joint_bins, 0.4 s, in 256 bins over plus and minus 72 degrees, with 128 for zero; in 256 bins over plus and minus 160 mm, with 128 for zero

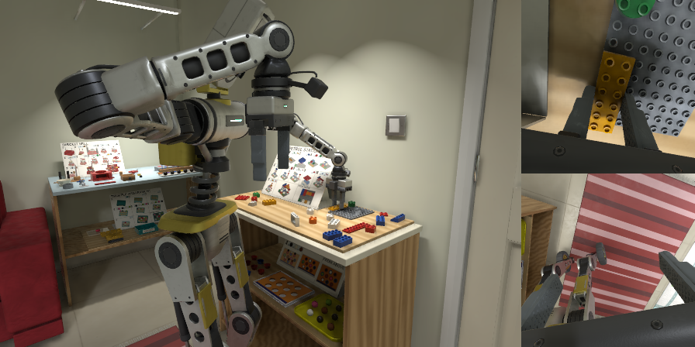R joints 107 75 -83 116 -75 109 -136, 350 -330 351, 0 0 -100, 0 -100 0, 110. L joints 81 82 -115 85 92 -56 60, 345 526 44, 0 0 -100, 85 -53 0, 31. Torso joints 477. Base. Camera 538 -841 442, -38 91 -18, 92 38 -2

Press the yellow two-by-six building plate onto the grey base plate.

128 128 128 128 128 128 128 255 128 126 130 122 132 126 122 0 128 128 128 128
